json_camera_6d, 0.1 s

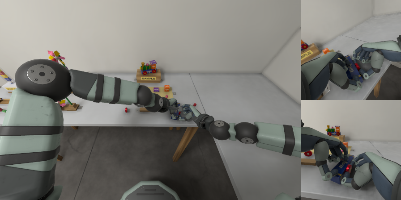R 147 68 567, -72 23 66, 28 -77 57, 13, tips 15 21 90, 15 56 92, 5 38 54, -8 36 48. L 133 63 556, 48 70 54, -28 70 -66, 25, tips 14 -13 91, 13 -65 91, 6 -37 62, -8 -34 56. Base. Head 0 47. Camera 473, 0 -68 -73
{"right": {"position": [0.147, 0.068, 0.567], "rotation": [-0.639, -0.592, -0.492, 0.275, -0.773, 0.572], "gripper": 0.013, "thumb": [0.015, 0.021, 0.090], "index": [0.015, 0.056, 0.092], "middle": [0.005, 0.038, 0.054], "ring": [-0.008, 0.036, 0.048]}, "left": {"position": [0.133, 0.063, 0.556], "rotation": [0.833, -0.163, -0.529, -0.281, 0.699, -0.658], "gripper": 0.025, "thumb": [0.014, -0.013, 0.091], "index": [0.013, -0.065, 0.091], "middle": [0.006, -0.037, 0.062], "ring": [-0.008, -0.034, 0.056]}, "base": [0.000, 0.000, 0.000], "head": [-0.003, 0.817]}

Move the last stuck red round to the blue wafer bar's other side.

{"right": {"position": [0.149, 0.067, 0.568], "rotation": [-0.639, -0.592, -0.491, 0.275, -0.772, 0.573], "gripper": 0.000, "thumb": [0.014, 0.023, 0.089], "index": [0.016, 0.052, 0.090], "middle": [0.005, 0.038, 0.054], "ring": [-0.008, 0.036, 0.048]}, "left": {"position": [0.132, 0.066, 0.558], "rotation": [0.835, -0.161, -0.526, -0.282, 0.696, -0.660], "gripper": 0.030, "thumb": [0.012, -0.009, 0.091], "index": [0.013, -0.067, 0.092], "middle": [0.006, -0.037, 0.062], "ring": [-0.008, -0.034, 0.056]}, "base": [0.000, 0.000, 0.000], "head": [-0.004, 0.817]}
